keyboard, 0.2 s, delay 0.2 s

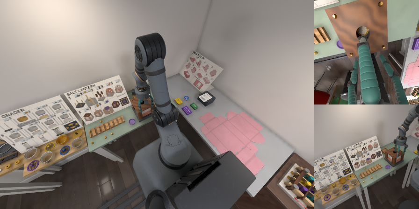R -96 674 479, -1 100 1, 49 -1 87, 93. Base. Camera 840, 0 81 59, 100 0 0

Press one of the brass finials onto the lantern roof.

> a34 r1 s21 x40
